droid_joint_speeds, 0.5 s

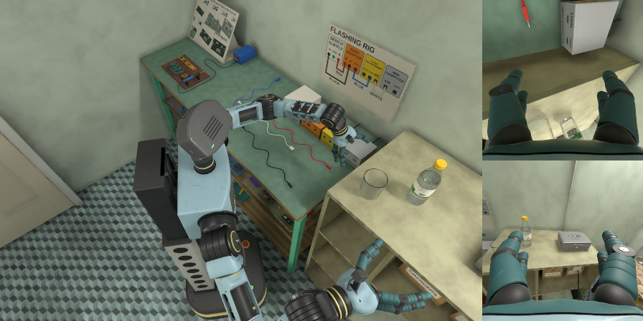R joints 20 56 44 121 -98 75 -100, 456 -412 471, 96 28 -7, 29 -94 18, 112, tips 19 -66 131, 19 66 131, -19 66 131, -19 -66 131. L joints 71 32 -55 93 55 -93 -107, 606 137 183, 47 -7 -88, 81 44 40, 112, tips 19 66 131, 19 -66 131, -19 -66 131, -19 66 131. Torso joints 654. Base. Camera 153 -582 1157, 1 61 -80, 99 -12 -7

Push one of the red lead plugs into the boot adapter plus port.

[0.00, 0.00, 0.00, 0.00, 0.00, 0.00, 0.00, 0.00, 0.000, 0.000, 0.000, 0.000, 0.000, 0.000, 0.000, 0.000, 0.000, 0.000, 0.000, 0.000, 0.22, 0.04, -0.17, -0.38, 0.49, -0.42, -0.07, 0.00, 0.000, 0.000, 0.000, 0.000, 0.000, 0.000, 0.000, 0.000, 0.000, 0.000, 0.000, 0.000, 0.000, 0.000, 0.000, 0.000]
